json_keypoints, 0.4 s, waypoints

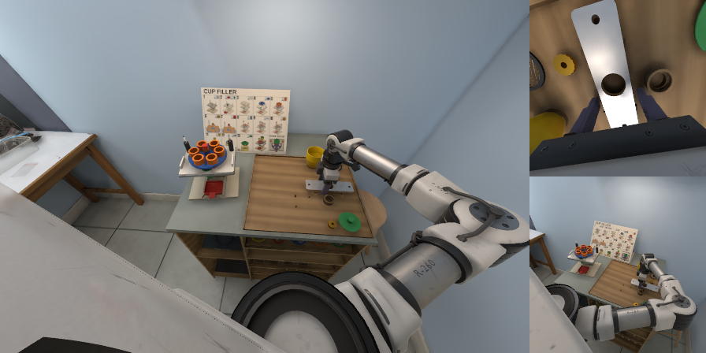R 770 6 828, 0 0 -100, -94 -35 0, 66. Base. Camera 242 33 1401, 61 28 -74, 41 -91 0
{"arm": {"points": [770.0, 5.4, 948.3, 810.3, 20.7, 828.3, 729.8, -9.1, 828.2]}, "base": [0.0, 0.0, 0.000]}

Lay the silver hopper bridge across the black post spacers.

{"arm": {"points": [770.6, 5.3, 948.2, 799.9, 17.0, 828.2, 741.0, -4.9, 828.1]}}
